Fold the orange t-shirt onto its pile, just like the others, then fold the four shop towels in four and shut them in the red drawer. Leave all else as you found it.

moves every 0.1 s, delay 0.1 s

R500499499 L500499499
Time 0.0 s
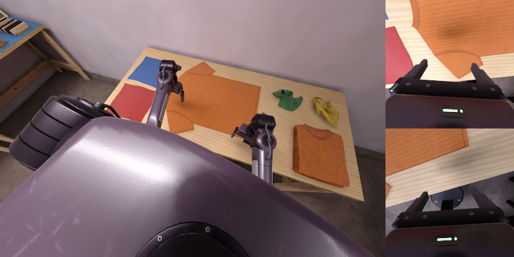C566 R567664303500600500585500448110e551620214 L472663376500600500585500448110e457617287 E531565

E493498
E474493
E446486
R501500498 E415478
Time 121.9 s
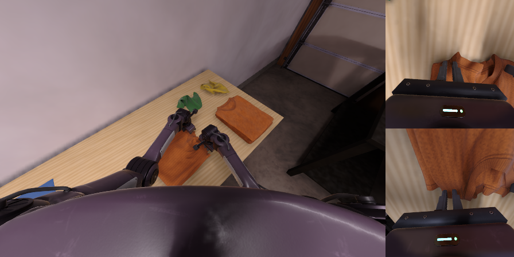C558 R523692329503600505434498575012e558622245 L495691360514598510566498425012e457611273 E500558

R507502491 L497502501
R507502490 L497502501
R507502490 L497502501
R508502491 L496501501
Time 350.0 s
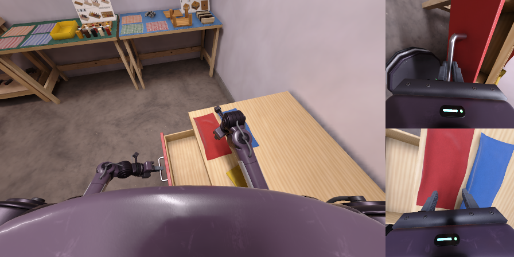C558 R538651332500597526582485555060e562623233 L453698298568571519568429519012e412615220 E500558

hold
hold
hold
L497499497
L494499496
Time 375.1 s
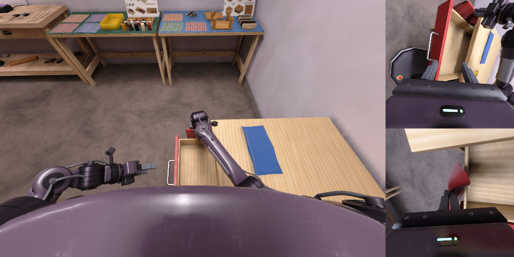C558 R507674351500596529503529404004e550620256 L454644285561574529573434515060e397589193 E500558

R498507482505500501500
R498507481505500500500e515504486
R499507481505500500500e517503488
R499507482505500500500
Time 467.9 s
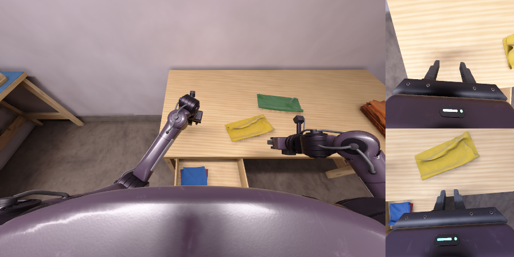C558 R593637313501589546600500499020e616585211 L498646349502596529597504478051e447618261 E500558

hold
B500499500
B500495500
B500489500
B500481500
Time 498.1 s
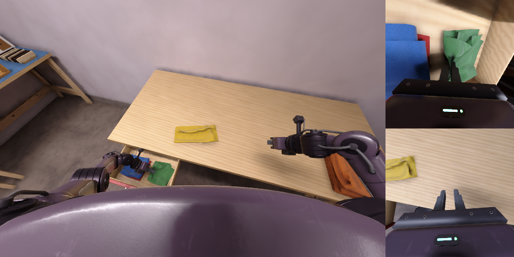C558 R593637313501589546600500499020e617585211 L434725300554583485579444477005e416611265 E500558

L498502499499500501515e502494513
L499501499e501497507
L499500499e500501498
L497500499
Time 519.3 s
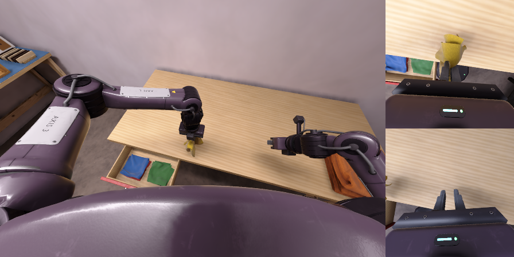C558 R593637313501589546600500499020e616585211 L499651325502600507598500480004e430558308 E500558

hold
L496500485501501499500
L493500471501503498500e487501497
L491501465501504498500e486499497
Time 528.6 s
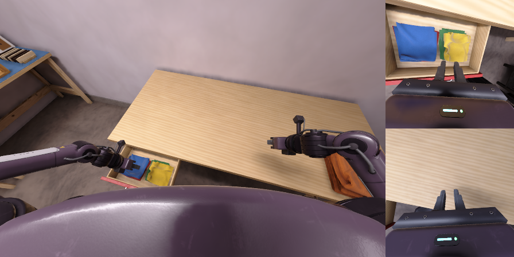C558 R593637313501589546600500499020e617585211 L422680297530595506593473475020e371558253 E500558

hold
L500499497
hold
hold
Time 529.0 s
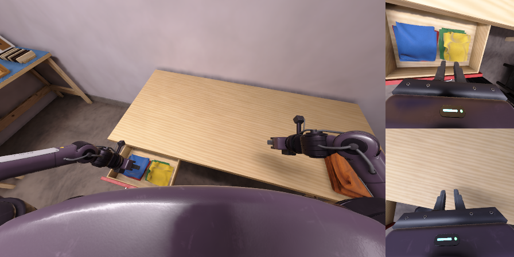C558 R593637313501589546600500499020e617585211 L422680296530595506593472475020e371558252 E500558

hold
L498500491504506503512
L495500483508512506500
L494499480509514506500
L494499481509514507500
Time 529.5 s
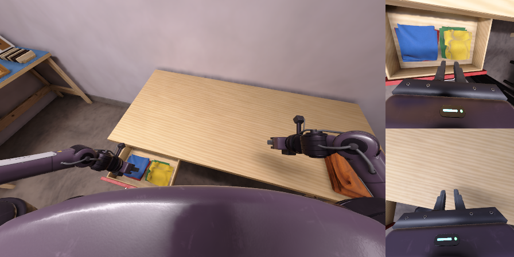C558 R593637313501589546600500499020e617585211 L421681293527596508592476468020e370557249 E500558

L494500482509514507500
L494500482509514507500
L494500482509514507500
L495499482509515507500
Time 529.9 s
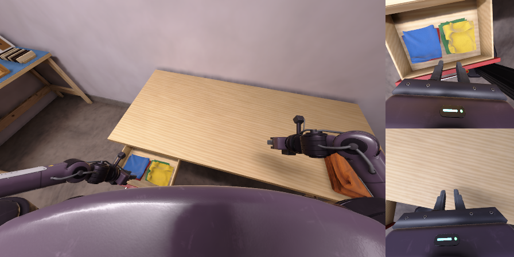C558 R593637313501589546600500499020e617585212 L418681285519597517583493444032e369554242 E500558

L495500481509515507500
L495500481509514507500
L495503481509514506500
L494506481510514506500
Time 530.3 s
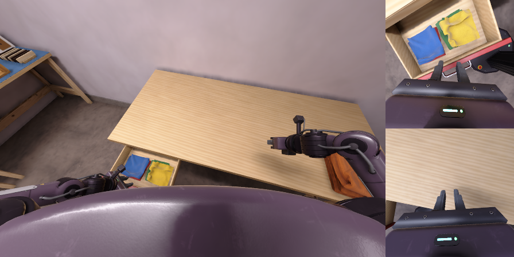C558 R593637313501589546600500499020e617585212 L416681277514595526568510427032e368552236 E500558

L495508481511513506500
L495508480511513506500
L495508480511513506500e502513507
Re500502501 L495509480511514506500e502517505
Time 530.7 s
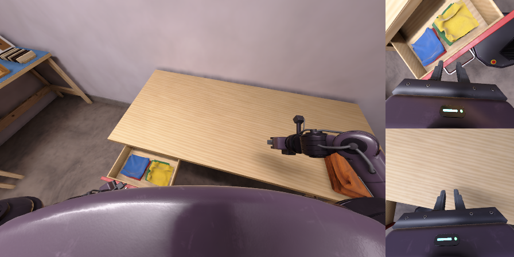C558 R593637313501589546600500499020e617585212 L414684269512592538550527418032e368554236 E500558

L496509480511514506500e503521503
L495509479512514506500e504524502
L496508479511513506500
L496509481511513506500
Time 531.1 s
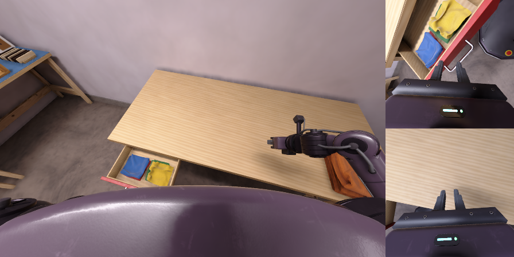C558 R593636313501589546600500499020e617585212 L411688261514585550529545415032e369562238 E500558

L497514484511513507500e509531497
L498519489510513508500
L499524492509512509500
L499527495510512509500
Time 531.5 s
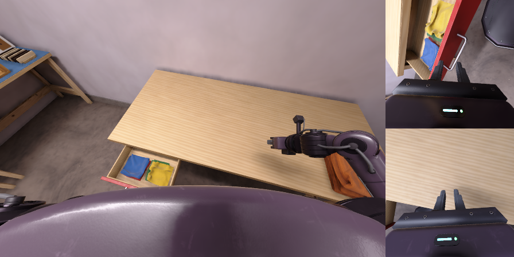C558 R593637313501589546600500499020e617585212 L410694254517578560507560420032e373575237 E500558

L499527496510512509500
L500525496509511508500
L500515497505507505500
L500505498
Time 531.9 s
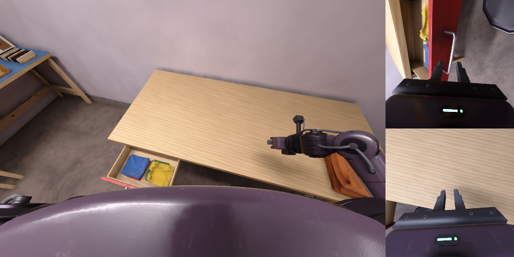C558 R593637313501589546600500499020e617585212 L410706253519571568485570431032e382591235 E500558

hold
hold
hold
hold
hold
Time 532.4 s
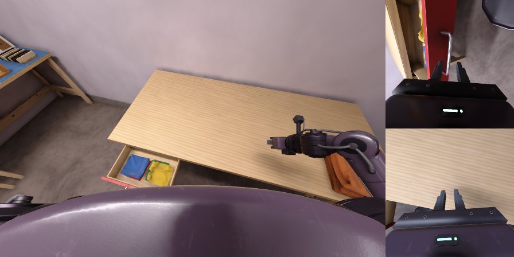C558 R593637313501589546600500499020e617585212 L410707252519571568482571432032e383593234 E500558

L499499501
hold
L500500500
hold
hold
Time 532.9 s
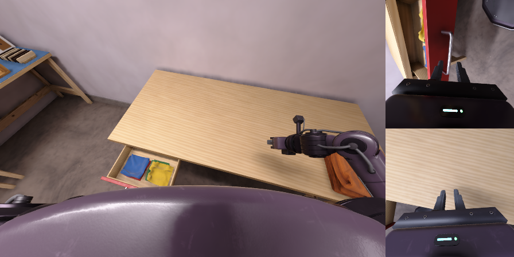C558 R593637313501589546600500499020e617585212 L409707253519571568482571432032e383593234 E500558

L502509508
L505518516
L506519518
L504516515
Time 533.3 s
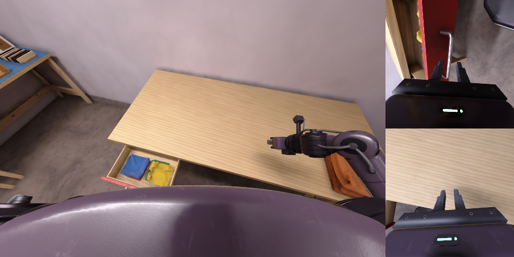C558 R593637313501589546600500499020e617585212 L411712258519570568482571432032e385595235 E500558

L504513513
L503511510
L502506506
hold
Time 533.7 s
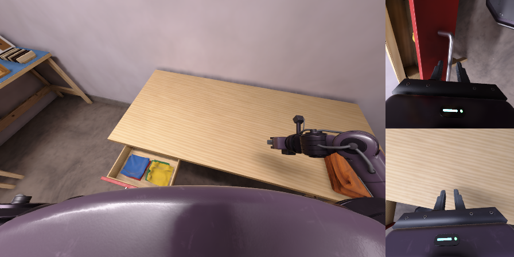C558 R593637313501589546600500499020e617585212 L412718263519571568482571432032e388599236 E500558

hold
L499500499500500500468
hold
hold
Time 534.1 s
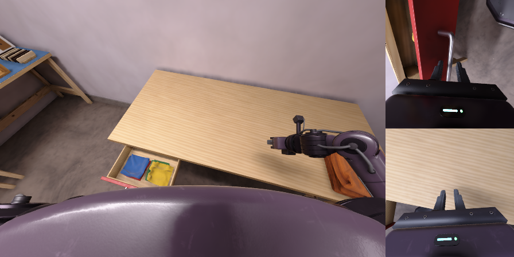C558 R593637313501589546600500499020e617585212 L412718263519571568482571432032e388599236 E500558

L501499499
hold
hold
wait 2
L502500503
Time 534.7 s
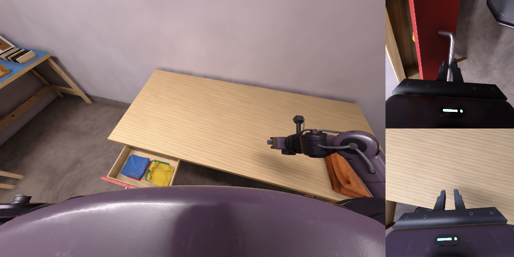C558 R593637313501589546600500499020e617585212 L412718263519570568482571432012e388599236 E500558

L504500509
L506500517
L507500522
L508500525
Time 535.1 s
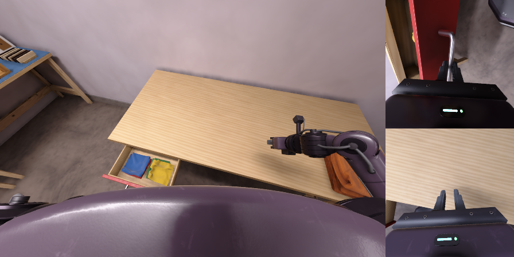C558 R593637313501589546600500499020e617585212 L413718268519571568482571432012e388599238 E500558

L508500527
L508500528
L508500528
L508500528
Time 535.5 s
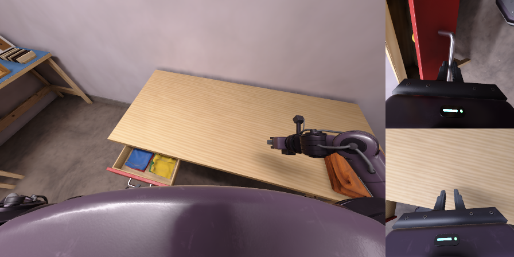C558 R593637313501589546600500499020e617585212 L416718279519571568482570431012e387597242 E500558

L508500528
L508500528
L508500528
L508500528501500500500e504501514
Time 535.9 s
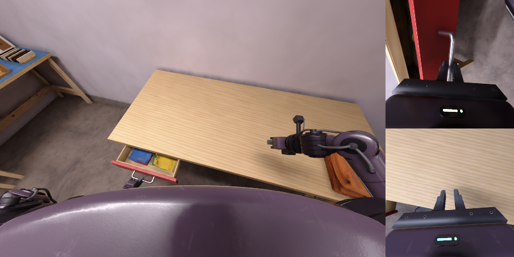C558 R593637313501589546600500499020e617585212 L419718290519571568482570431012e387597246 E500558

L508500528
L508500528
L508500527
L508500527
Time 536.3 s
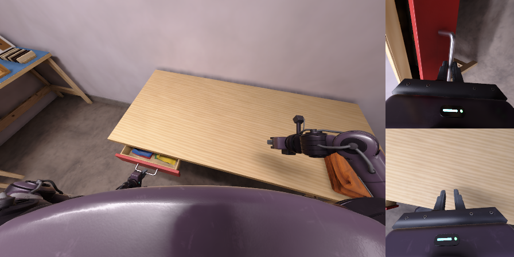C558 R593637313501589546600500499020e617585212 L423718302519571568482570431012e388597251 E500558

L507500527
L506500524
L505500519
L504500516
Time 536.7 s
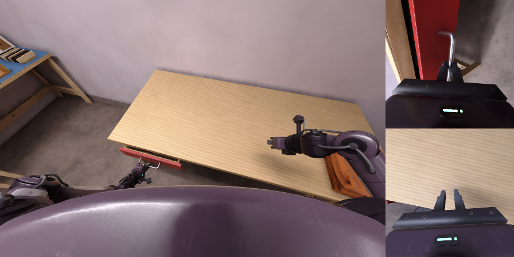C558 R593637313501589546600500499020e617585212 L425718312519571568482570431012e390597255 E500558

L504500515
L504500513
L503500510
L502500508
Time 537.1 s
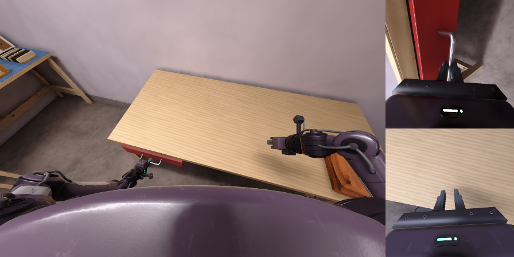C558 R593637313501589546600500499020e617585212 L427718317519571568482571432012e391598257 E500558

L502500507
L502500506
L501500506
L501500504
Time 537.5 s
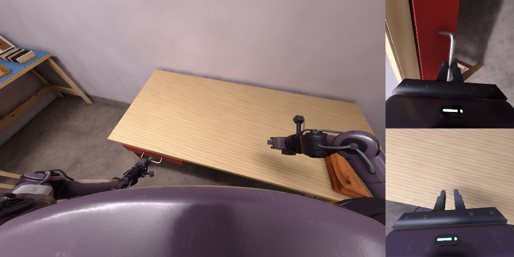C558 R593637313501589546600500499020e617585212 L428718320519571568482571432012e392598258 E500558

hold
hold
L500500502
L501500503
hold
L501500503
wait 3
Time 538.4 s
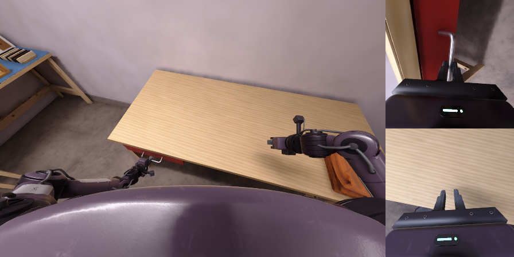C558 R593637313501589546600500499020e617585212 L428718321519571568482571432012e392598259 E500558

L500500501
L499500499
L499500498
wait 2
L500500498500500500520
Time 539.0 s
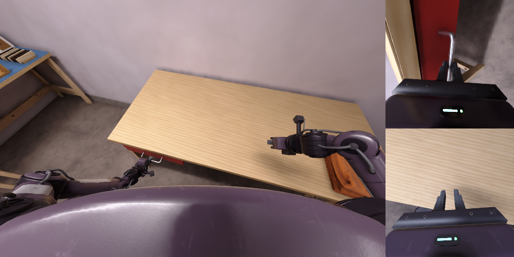C558 R593637313501589546600500499020e617585211 L428718320519571568482571432012e392598258 E500558

hold
hold
hold
hold
hold
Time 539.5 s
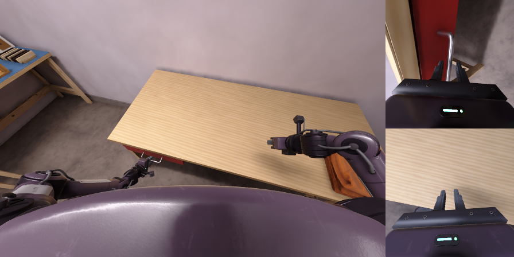C558 R593637313501589546600500499020e617585211 L428718320519571568482570431032e392598258 E500558

L499499500
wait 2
L500499500
hold
R500499499500500500540 L499496496
R500499499500500500540 L497490490e492491500
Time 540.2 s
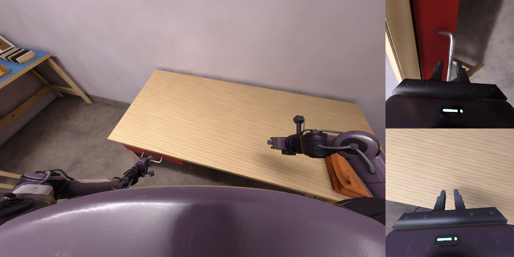C558 R593637313501589546600500499020e617585211 L428717320519571568482571432032e392598258 E500558

R500499499500500500540 L496486486
R499500498500500500540 L496485485
R499500498500500500540 L496483482
R500499499500500500540 L495480479
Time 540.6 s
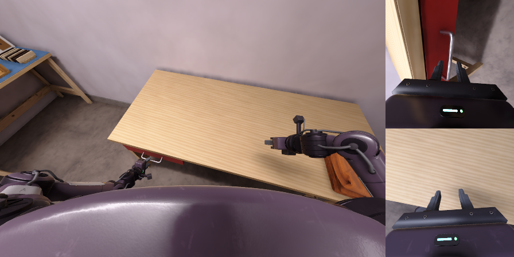C558 R593637313501589546600500499051e617585211 L426712314518571568482571432032e387593257 E500558

R500499499500500500540 L494476478501500500540
R500500499500500500540 L493472477501500500540
R500500499500500500540 L493469476500500500540
R500499499501500500535 L494467476499500499540
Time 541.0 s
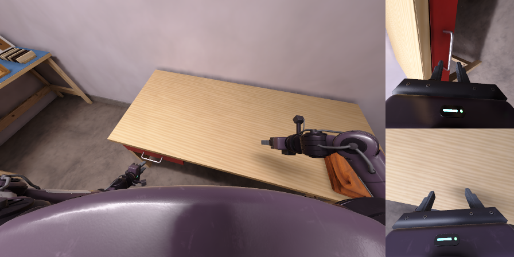C558 R593637313501589546600500499083e617585212 L423700305518571568482571432032e380585252 E500558

L494466477498499499540
R500499499500500500500 L495464480495498499540
L495463482493497498540
L495462482492496498538
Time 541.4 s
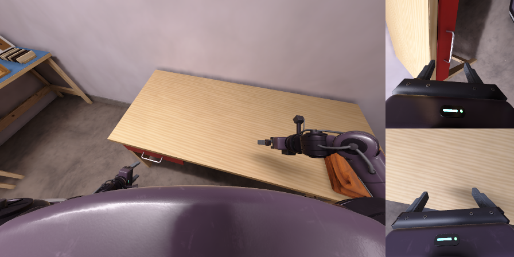C558 R593637313501589546600500499110e617586212 L421687296518574565484568428073e372571245 E500558

L497471486494497499500
L499486493
R500500498
R500500499
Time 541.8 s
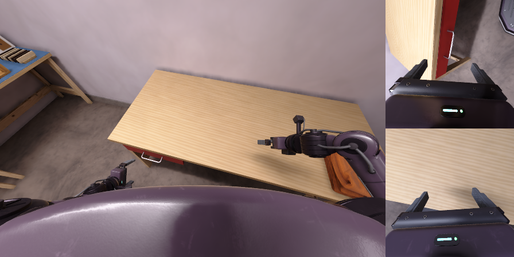C558 R593637313501589546600500499110e617585212 L420675291516579560488561422110e369557239 E500558

hold
hold
hold
hold
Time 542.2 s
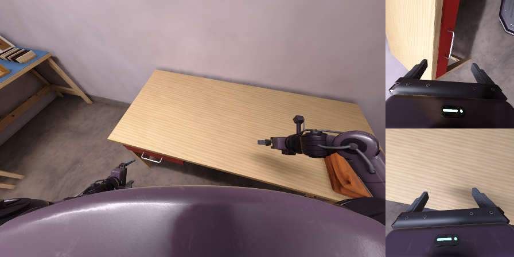C558 R593637313501589546600500499110e617586212 L420675291516579560488562422110e369557238 E500558

hold
hold
hold
hold
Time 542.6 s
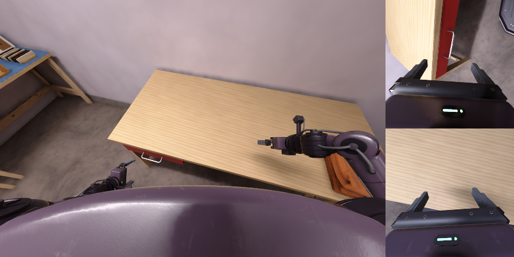C558 R593637313501589546600500499110e617586212 L420675291516579560488562422110e369557238 E500558

hold
hold
hold
hold
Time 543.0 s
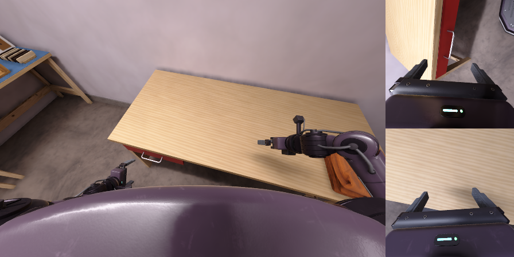C558 R593637313501589546600500499110e617586212 L420676291516579560488562422110e369557238 E500558

done
